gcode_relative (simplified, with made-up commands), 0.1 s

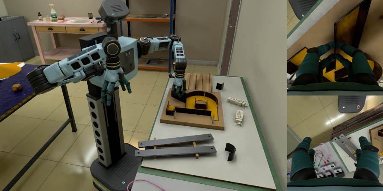R 337 -270 326, 0 0 -100, 0 100 0, 112, tips 19 -66 131, 19 66 131, -19 66 131, -19 -66 131. L 340 271 78, 0 0 -100, 19 98 0, 0, tips 19 8 130, 19 -6 130, -19 -6 131, -19 8 131. Base. Camera 957 -815 794, -56 66 -50, 77 63 -3

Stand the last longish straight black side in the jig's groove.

T2 G91 G1 X0.5 Y-0.7 Z-2.5
